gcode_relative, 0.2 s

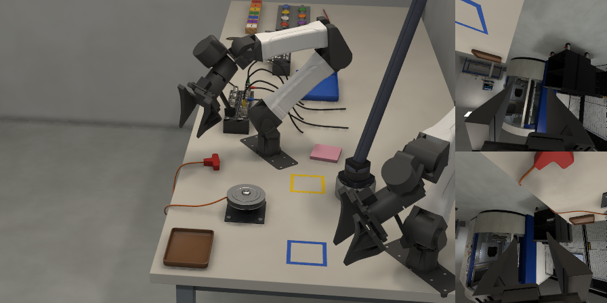R 292 -325 123, 77 17 -61, -34 92 -18, 57. L 291 296 126, 77 -30 -56, 37 93 0, 65. Camera 1140 1211 1037, -46 -74 -49, -85 53 1

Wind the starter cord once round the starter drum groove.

T1 G91 G1 X2.8 Y-2.7 Z-2.2 A2.2 B3.9 C-4.1 S49.2
T2 G91 G1 X15.2 Y-37.7 Z7.7 A-1.2 B5.1 C-5.4 S61.0
